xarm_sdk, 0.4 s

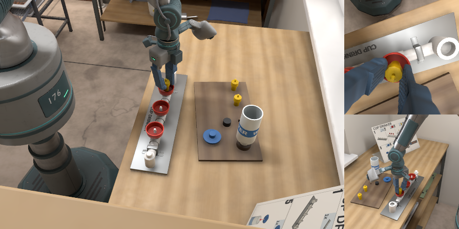R 496 156 95, 0 0 -100, 43 90 0, 24. Base. Camera 763 -561 795, -22 62 -75, 94 33 0
arm.set_servo_cartesian([496.4, 155.8, 94.9, 180.0, 0.1, 154.8])
arm.set_gripper_position(224)
base.move(0.0, 0.0, 0.0)

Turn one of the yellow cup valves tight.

arm.set_servo_cartesian([501.6, 146.8, 94.5, 179.5, 0.4, 101.0])
arm.set_gripper_position(0)
base.move(0.1, 0.1, 0.0)
